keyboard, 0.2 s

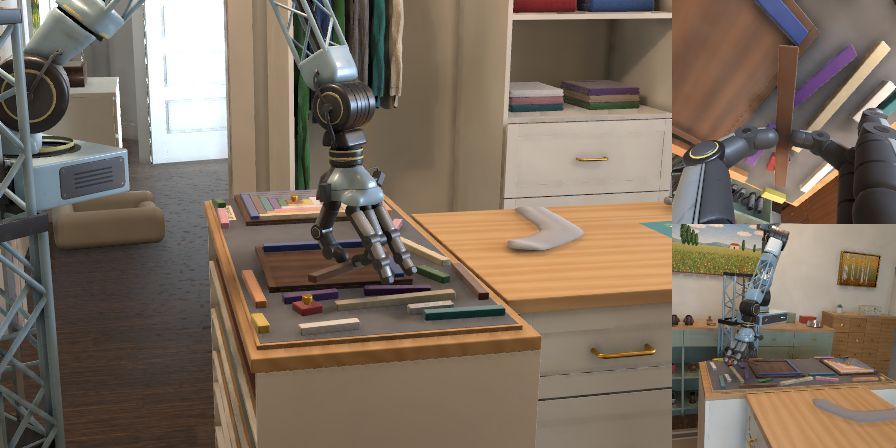R 25 503 1603, 4 100 -4, 75 -6 -66, 12, tips 0 -19 158, 30 108 170, 0 16 160, -30 106 171. Base. Camera 575, 0 26 97, 100 0 0

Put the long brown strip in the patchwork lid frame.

> d13 w51 q15 x12
